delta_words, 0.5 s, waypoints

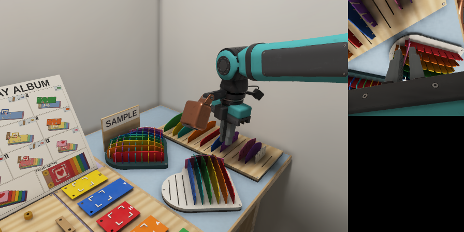R 164 385 650, 0 100 0, 54 0 -84, 12. Base. Camera 482, 1 44 90, 100 -3 0

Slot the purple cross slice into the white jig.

R right 71 down 15 away 11 ccw 16 B500500500
